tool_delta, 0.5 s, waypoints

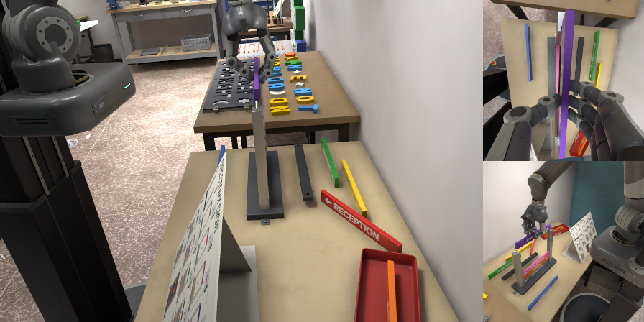R 11 277 980, 12 99 3, 99 -12 -4, 6, tips 0 -14 174, 30 14 177, 0 14 177, -30 15 177. Base. Camera 623, -5 48 88, 100 9 0

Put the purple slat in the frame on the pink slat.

R498498514499501500494t500528484i500484493m500484494r500485494 B500500500
